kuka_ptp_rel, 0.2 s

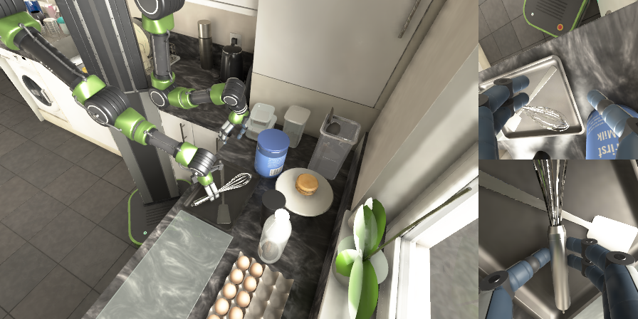R joints -52 42 33 21 -92 31, 428 276 32, 20 19 -96, 94 24 24, 16, tips 0 -17 145, 12 16 146, -12 16 146. L joints 46 -16 131 -23 -104 -127, 249 413 152, 4 -28 -96, -31 91 -28, 70, tips 0 44 146, 12 -42 147, -12 -43 147. Torso joints 816. Camera 985 186 873, -63 23 -75, 30 95 4

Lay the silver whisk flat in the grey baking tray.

R: GRIP(0.9)
L: GRIP(69.8)
